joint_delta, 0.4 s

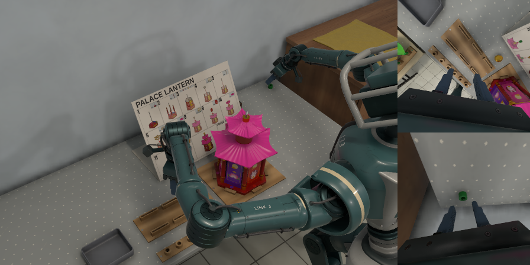R joints 86 37 -115 38 -65 42 -11, 696 -420 38, 50 5 -87, -10 99 -1, 39. L joints 116 67 -113 102 100 -89 -120, 441 362 173, 0 0 -100, 46 -89 0, 47. Torso joints 324. Base. Camera -202 918 1175, 52 -52 -68, -69 -72 2

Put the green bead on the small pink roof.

R487498505496504488495500 L500499500500500500500500
